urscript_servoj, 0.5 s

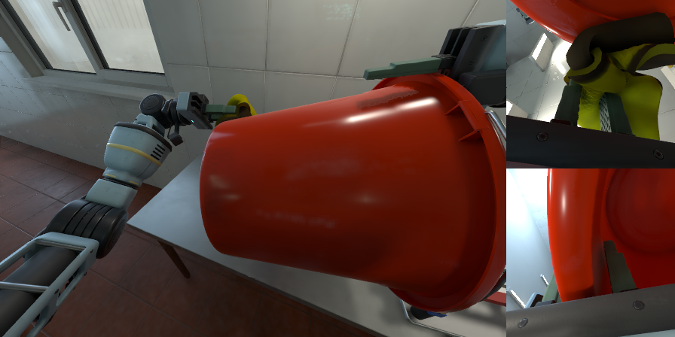R joints 132 73 -83 118 -27 40 47, 436 -169 546, 24 95 -17, -5 -16 -99, 30. L joints 87 14 -25 62 122 -83 -11, 598 52 446, -17 -98 5, 63 -14 -76, 20. Torso joints 442. Base. Head 0 40. Camera 179 0 615, 77 0 -64, 0 -100 0
servoj([2.2979, 1.2716, -1.4561, 2.0515, -0.4707, 0.6954, 0.8262]) # right
rq_move(185) # right
servoj([1.5117, 0.2435, -0.4333, 1.0808, 2.1279, -1.4437, -0.2005]) # left
rq_move(209) # left
set_torso([0.442])
set_base([0.000, 0.000, 0.0000])
set_head([0.0013, 0.6968])

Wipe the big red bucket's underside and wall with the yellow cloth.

servoj([2.2636, 1.2950, -1.4404, 2.0875, -0.4403, 0.6075, 0.7767]) # right
rq_move(255) # right
servoj([1.5290, 0.2034, -0.4709, 0.9412, 2.1302, -1.4642, -0.0862]) # left
rq_move(230) # left
set_base([0.000, 0.000, -0.0001])
